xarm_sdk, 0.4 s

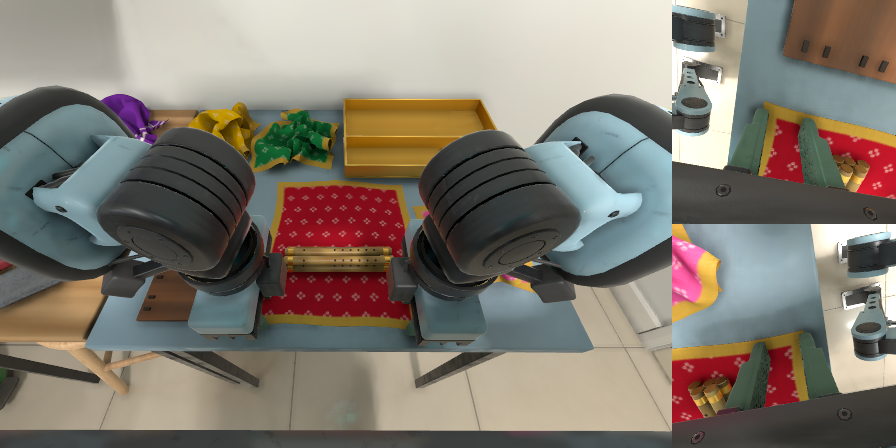R 359 -97 15, -1 0 -100, -100 0 1, 28. L 365 96 15, 1 0 -100, 100 0 1, 29. Base. Head 0 54. Camera 245 0 363, 58 0 -81, 0 -100 0
right.set_servo_cartesian([358.9, -96.5, 15.1, 179.6, 0.2, -90.1])
right.set_gripper_position(218)
left.set_servo_cartesian([365.4, 96.1, 14.7, 179.4, 0.3, 90.2])
left.set_gripper_position(224)
base.move(0.0, 0.0, 0.0)
head.move(0.1, 54.4)

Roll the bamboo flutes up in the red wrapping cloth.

right.set_servo_cartesian([358.9, -96.5, 11.0, 179.6, 0.2, -90.1])
left.set_servo_cartesian([365.3, 96.1, 10.4, 179.4, 0.3, 90.2])
left.set_gripper_position(200)
